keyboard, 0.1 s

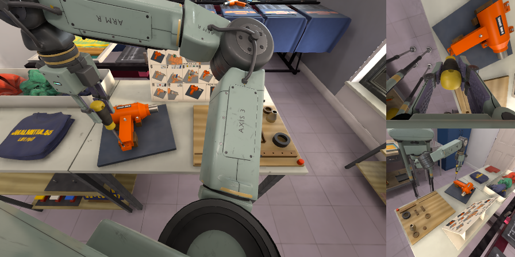R -259 294 306, 1 100 2, 27 -2 96, 31. Base. Head 20 50. Camera 536, 0 77 64, 100 0 0

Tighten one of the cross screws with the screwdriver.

> d1 e13 x9
